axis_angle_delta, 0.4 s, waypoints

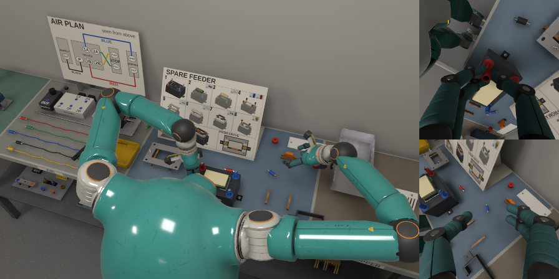R 409 -268 1043, 38 56 -74, 83 -56 0, 60, tips 0 -39 145, 12 38 146, -12 38 146. L 260 45 985, -2 -9 -100, 86 51 -6, 2, tips 0 10 145, 12 -13 147, -12 -5 145. Base. Camera -389 -274 2054, 59 23 -77, 33 -94 -3

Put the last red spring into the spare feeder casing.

right position: 0.0 0.0 0.0; gripper: 6.0; thumb: 0.0 0.1 0.0; index: 0.0 0.0 0.0; middle: 0.0 0.0 0.0
left position: 0.0 0.0 -0.9; gripper: 0.0; thumb: 0.0 -0.5 -0.2; index: 0.0 1.0 -0.4; middle: 0.0 0.0 0.0
base: 0.0 0.0 0.0
